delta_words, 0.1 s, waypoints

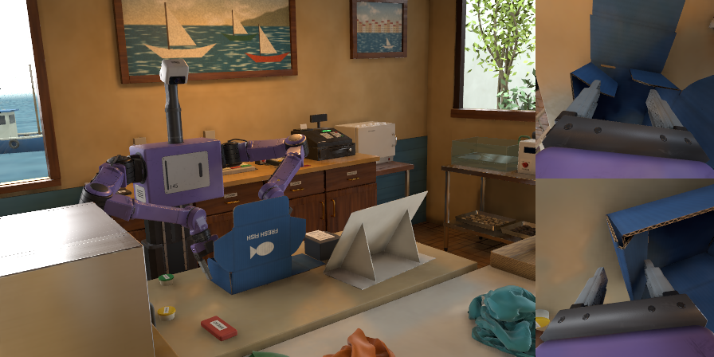R -210 668 1638, 36 92 -14, 80 -24 54, 64. L -9 635 1760, 0 100 0, 54 0 -84, 80. Base. Camera 726, -1 20 98, 100 5 0

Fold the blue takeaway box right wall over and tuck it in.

R left 8 down 26 near 8 tipnear 9 tipleft 10 close 20 L right 1 down 6 cw 1 open 1 B500500500
